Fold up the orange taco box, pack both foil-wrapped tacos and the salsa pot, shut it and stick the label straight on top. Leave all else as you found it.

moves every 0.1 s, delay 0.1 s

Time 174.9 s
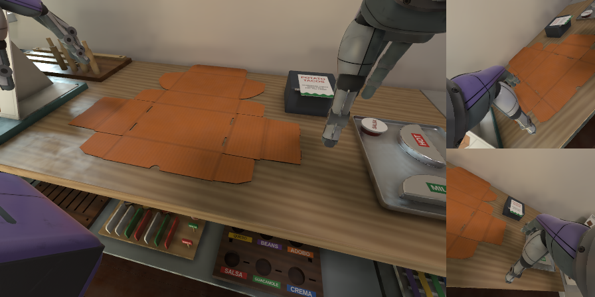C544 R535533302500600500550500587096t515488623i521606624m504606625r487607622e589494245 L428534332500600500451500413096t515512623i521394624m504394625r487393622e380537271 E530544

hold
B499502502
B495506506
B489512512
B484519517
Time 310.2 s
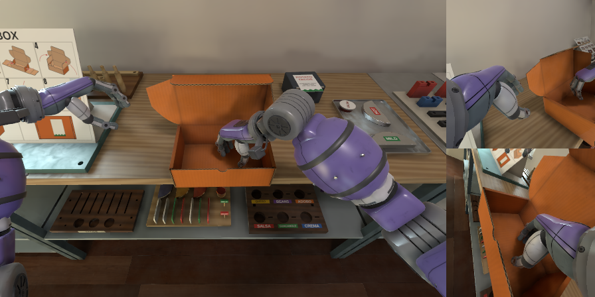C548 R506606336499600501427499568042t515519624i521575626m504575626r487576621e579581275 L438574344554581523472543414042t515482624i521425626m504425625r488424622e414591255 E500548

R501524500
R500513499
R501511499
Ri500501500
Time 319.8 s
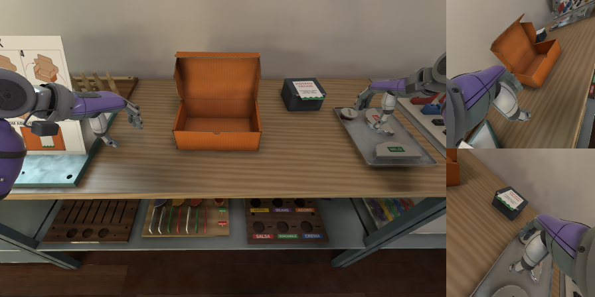C548 R605593368500600501481499598068t515505624i521588625m504588626r488588621e603560273 L442584337508599512443515419052t515487624i521420625m504420625r487419622e399579256 E500548

B550491499
B540492499
B525495500
hold
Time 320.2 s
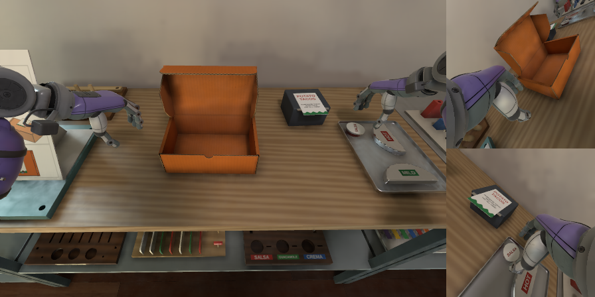C548 R605594367500600500481500598068t515505624i521588625m504588626r488588621e602560270 L442584337508599512443514419052t515487624i521420625m504420625r487419622e399578252 E500548

hold
hold
hold
hold
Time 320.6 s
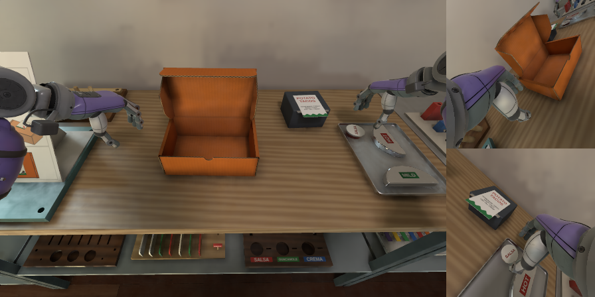C548 R605593368500600501481499598068t515505624i521588625m504588626r488588621e603560273 L442583337508599512443515419052t515487624i521420625m504420625r487419622e399578256 E500548

hold
hold
R500510501500501500500
R500522503500502500500
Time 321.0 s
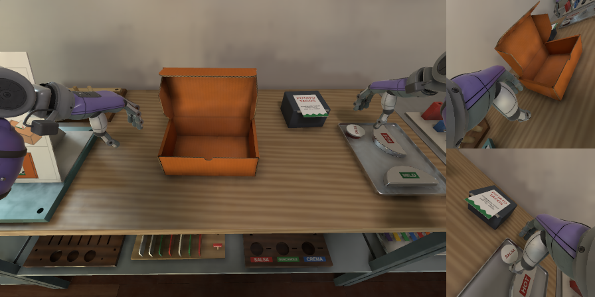C548 R605594368500600501481499598068t515505624i521588625m504588626r488588621e603560272 L442584337508599512443515419052t515487624i521420625m504420625r487419622e399578255 E500548

R500528503500502500500
R500527503500502500500
R500523502
R500519501500501500500t500503500i500496500m500497500r500497500
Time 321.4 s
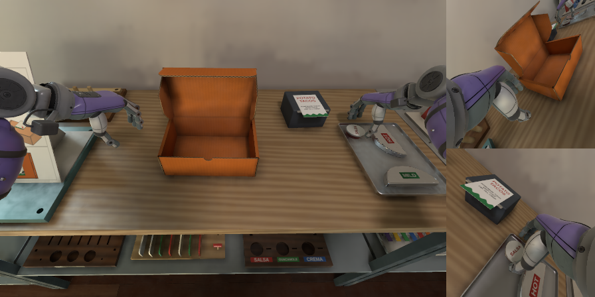C548 R605605369500600500484500599068t515505624i521588625m504588626r488588621e600564272 L442584337508599512443515419052t515487624i521420625m504420625r487419622e399578255 E500548

R500513500t500505500i500494500m500495500r500495500
R500509500i500494500m500495500r500495500
Rt500504500i500495500m500495500r500495500
Rt500504500i500495500m500495500r500495500
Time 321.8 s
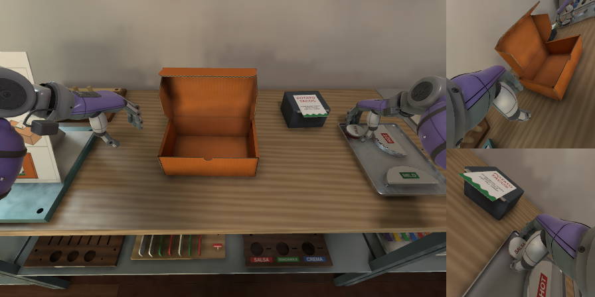C548 R605610369500600500484500599058t515510624i521582625m504582625r488583621e599565273 L442584337508599512443515419052t515487624i521420625m504420625r487419622e399578255 E500548

Rt500504500i500495500m500495500r500495500
R500500500t500504500i500495500m500495500r500495500
Rt500499500i500501500m500495500r500495500
Rt500502500i500499500m500499500r500495500
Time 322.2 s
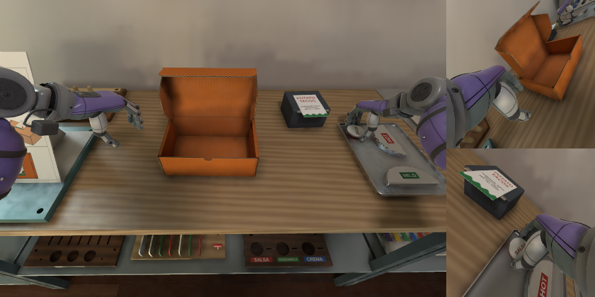C548 R605610369500600500484500599051t515512624i521578625m504577626r488577621e599566273 L442584337508599512443515419052t515487624i521420625m504420625r487419622e399578255 E500548

R499499499t501507500i500497500
Rt501510499m500500499
Ri500496500m500498499r500498500
Ri500494499m500496499r500498500
